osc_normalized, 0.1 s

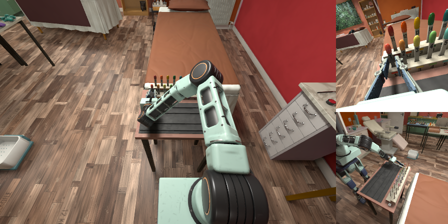R 652 242 62, 96 -1 -29, -1 -100 1, 23. Base. Camera -6 135 712, 61 0 -80, 0 -100 0

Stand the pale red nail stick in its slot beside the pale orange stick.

[-0.001, 0.000, -0.002, 0.000, 0.000, 0.000, 0.61, 0.000, 0.000, 0.000]
